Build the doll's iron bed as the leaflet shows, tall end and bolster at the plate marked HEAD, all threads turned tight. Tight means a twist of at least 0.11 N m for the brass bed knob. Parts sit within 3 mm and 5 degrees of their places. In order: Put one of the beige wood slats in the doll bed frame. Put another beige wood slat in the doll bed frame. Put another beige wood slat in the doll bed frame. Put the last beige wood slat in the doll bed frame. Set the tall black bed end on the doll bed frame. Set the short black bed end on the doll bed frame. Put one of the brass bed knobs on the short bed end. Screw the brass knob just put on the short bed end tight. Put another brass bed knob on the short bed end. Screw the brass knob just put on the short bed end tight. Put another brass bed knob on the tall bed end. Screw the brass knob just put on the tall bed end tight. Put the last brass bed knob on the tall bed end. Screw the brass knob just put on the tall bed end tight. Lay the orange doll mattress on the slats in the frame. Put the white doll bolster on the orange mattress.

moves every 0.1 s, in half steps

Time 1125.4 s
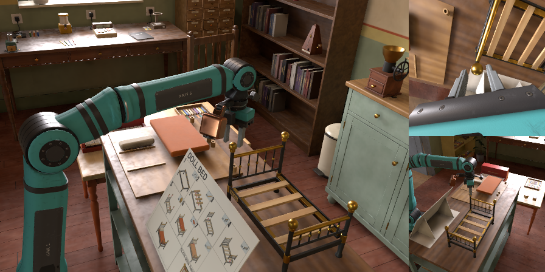C530 R527663519500600500582500442041

R466466537504450489519
R456484547504436486500
R453496553503430485500
R453504553501428483500
R451510554501428483500
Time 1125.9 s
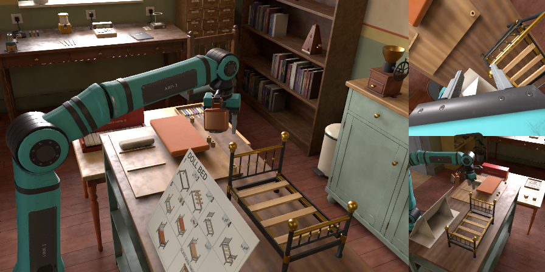C530 R519658529508600504598493482060

R453512553500428482500
R453512553499428480500
R453510553496430480500
R453510553495430478500
R453510553492430478500
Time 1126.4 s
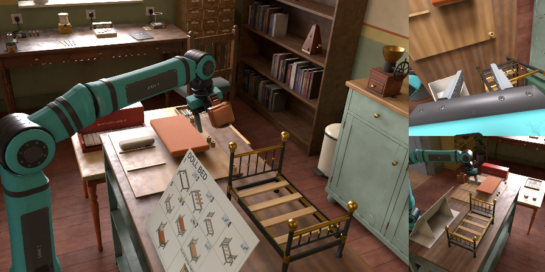C530 R507661542520597511587478543060

R453512553492430478500
R453514553489432478500
R453516553488432476500
R453518553487432475500
R453518553487432475500
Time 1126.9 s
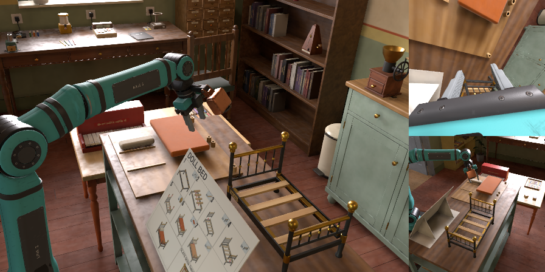C530 R497665555530594515546472584060

R453522553485434473500
R453524553482434473500
R453528553480434473500
R453530553480434473500
R453534553478436471500
